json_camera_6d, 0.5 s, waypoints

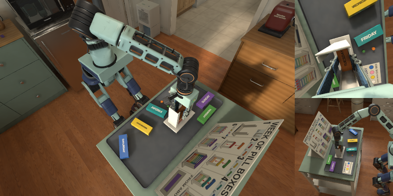R 159 69 727, 9 57 82, -69 -55 46, 39. Camera 717, -9 -57 -82
{"arm": {"position": [0.159, 0.069, 0.727], "rotation": [-0.715, 0.607, -0.347, -0.694, -0.554, 0.460], "gripper": 0.039}}

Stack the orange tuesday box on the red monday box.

{"arm": {"position": [0.158, 0.069, 0.727], "rotation": [-0.715, 0.605, -0.351, -0.694, -0.554, 0.460], "gripper": 0.053}}
